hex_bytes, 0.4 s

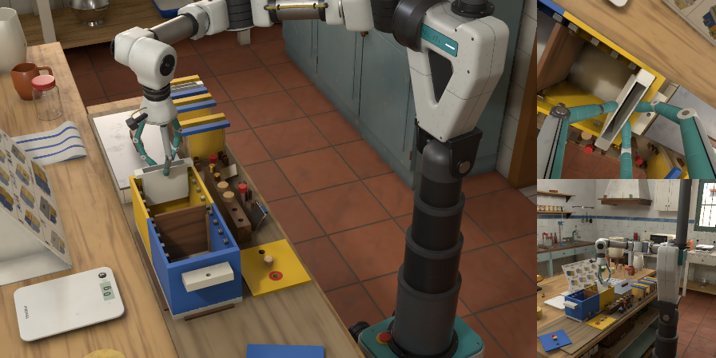R -265 1021 1519, -4 99 11, -39 -12 92, 26, tips 0 -21 201, 15 10 200, -16 9 200. Base. Camera 1212, -1 57 82, 100 2 0

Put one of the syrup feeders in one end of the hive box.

8037DC94A800800800EF8800800800800800800800800800800800800
